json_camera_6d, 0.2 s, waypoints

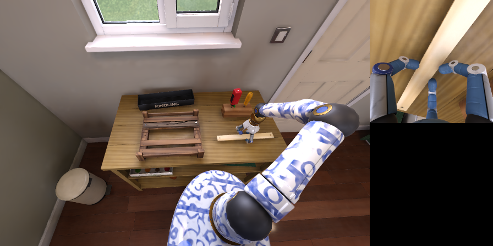R 383 80 913, 0 57 82, -6 -82 57, 38, tips 0 -34 136, 19 13 131, -19 14 131. Base. Camera 810, 0 -58 -82
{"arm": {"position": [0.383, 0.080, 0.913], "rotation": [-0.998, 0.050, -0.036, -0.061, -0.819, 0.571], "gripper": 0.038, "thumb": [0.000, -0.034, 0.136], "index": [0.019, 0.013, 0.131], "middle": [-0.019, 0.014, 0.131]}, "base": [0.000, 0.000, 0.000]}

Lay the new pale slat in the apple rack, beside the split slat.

{"arm": {"position": [0.378, 0.063, 0.889], "rotation": [-0.998, 0.049, -0.036, -0.061, -0.818, 0.571], "gripper": 0.024, "thumb": [0.000, -0.026, 0.134], "index": [0.018, 0.009, 0.130], "middle": [-0.018, 0.009, 0.130]}, "base": [0.000, 0.000, 0.000]}
